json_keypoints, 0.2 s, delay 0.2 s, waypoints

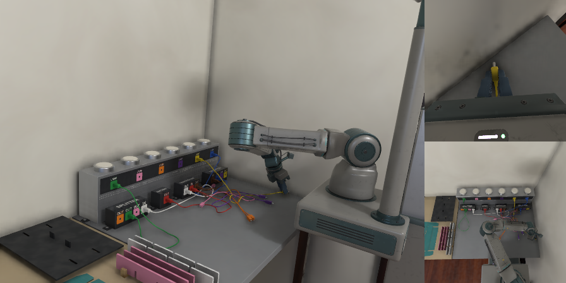R 388 -253 25, -26 -42 -87, -84 54 -1, 12. Camera -155 1229 573, 53 -82 -22, -83 -55 8
{"arm": {"points": [419.3, -202.9, 129.6, 401.6, -261.5, 25.1, 374.7, -244.3, 24.9]}}

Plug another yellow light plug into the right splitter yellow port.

{"arm": {"points": [428.6, -190.6, 178.6, 426.5, -250.3, 74.1, 406.9, -246.0, 74.0]}}
